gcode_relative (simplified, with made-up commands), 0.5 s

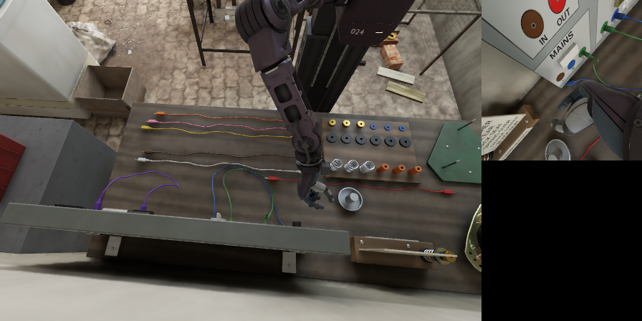R 622 -113 131, 38 79 -48, 46 -61 -64, 10, tips 12 23 104, 12 56 106, 6 37 63, -9 33 56, -18 33 49. Base. Camera 752 -312 739, -36 -6 -93, -9 100 -3

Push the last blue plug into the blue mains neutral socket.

G91 G1 X-4.8 Y-45.1 Z-19.3 A-23.3 B-11.7 C15.4 S10.7
